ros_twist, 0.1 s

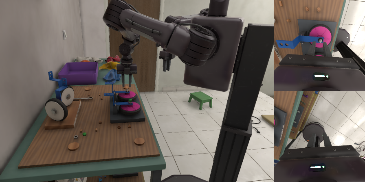R 335 -261 184, 0 0 -100, -29 -96 0, 26. L 479 -9 130, 0 0 -100, -81 -58 0, 26. Base. Camera -51 848 531, 43 -81 -40, -88 -48 2

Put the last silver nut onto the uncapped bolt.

right_twist: {linear: {x: 0.000, y: 0.000, z: 0.000}, angular: {x: 0.00, y: 0.00, z: 0.00}}
right_gripper: {position: 0.026}
left_twist: {linear: {x: 0.072, y: 0.170, z: 0.056}, angular: {x: 0.00, y: -0.01, z: 1.12}}
left_gripper: {position: 0.026}
cmd_vel: {linear: {x: 0.000, y: 0.000}, angular: {z: 0.00}}
